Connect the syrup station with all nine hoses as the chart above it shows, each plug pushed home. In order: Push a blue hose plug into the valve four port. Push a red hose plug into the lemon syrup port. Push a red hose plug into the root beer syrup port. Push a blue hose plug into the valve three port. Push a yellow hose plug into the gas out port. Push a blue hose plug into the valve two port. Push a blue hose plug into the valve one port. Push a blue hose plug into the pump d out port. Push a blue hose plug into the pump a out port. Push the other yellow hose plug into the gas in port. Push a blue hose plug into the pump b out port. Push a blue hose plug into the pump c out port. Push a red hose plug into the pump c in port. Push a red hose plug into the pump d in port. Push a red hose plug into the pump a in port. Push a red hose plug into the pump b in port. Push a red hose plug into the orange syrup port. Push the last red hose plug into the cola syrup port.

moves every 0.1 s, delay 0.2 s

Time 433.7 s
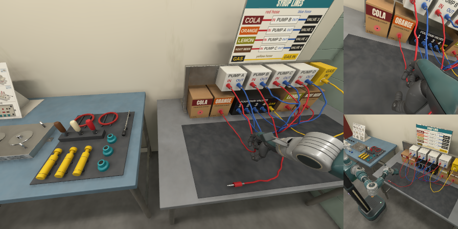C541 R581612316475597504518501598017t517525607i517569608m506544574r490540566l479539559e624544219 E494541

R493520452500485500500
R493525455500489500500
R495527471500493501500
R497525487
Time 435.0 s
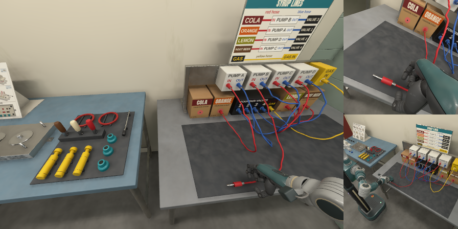C541 R573631296475597494490503599017t517525607i517569608m506544574r490540566l479539559e623542213 E494541

R494519502
R497507500
hold
hold
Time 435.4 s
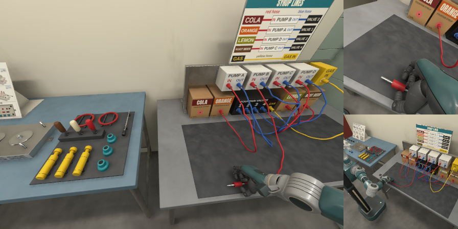C541 R570639298475597492488505599017t517525607i517569608m506544574r490540566l479539559e625548221 E494541

R500501500
R500502500
hold
hold
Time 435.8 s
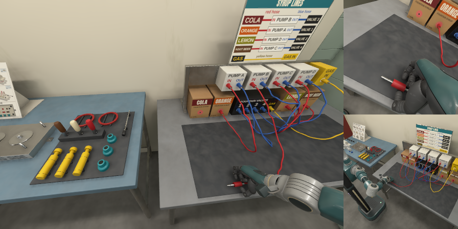C541 R570639298475597492488505599017t517525607i517569608m506544574r490540566l479539559e625548221 E494541

hold
hold
R498501500
R498502500
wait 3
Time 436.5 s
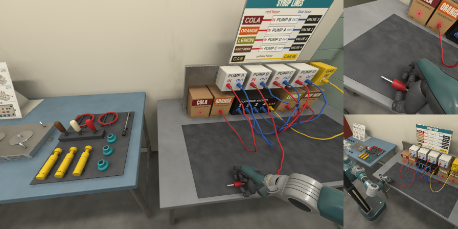C541 R570639298475597492488505599017t517525607i517569608m506544574r490540566l479539559e625548221 E494541

Rt501504500i501495500
hold
Ri501495500
Rt500502500i500495500
Rt500502500i500495500
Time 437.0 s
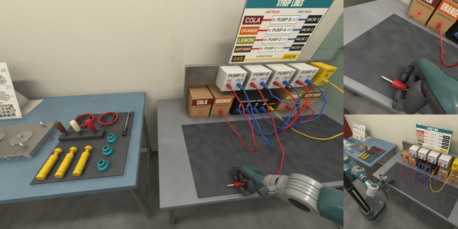C541 R570639298475597492488505599011t518528607i518565608m506544574r490540566l479539559e625548221 E494541

Rt500502500i500495500
Rt500503500i501495500
Rt500503498i501496498
Rt501512494i502488493m500500497r500500498l500500498
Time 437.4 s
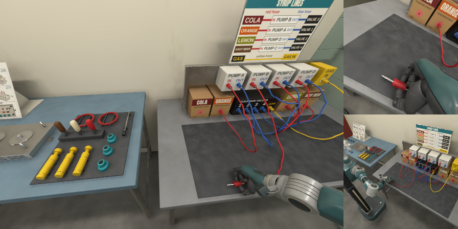C541 R570639298475597492488505599007t517530607i518560608m506544574r490540566l479539559e625548221 E494541

Rt502520488i504482487r500500497
R498496500t503522487i505480486m500500497l501500497
R498487500t503523487i505478486m500500497r500500497
R499475501m500500497r500500497l501501497e497489487
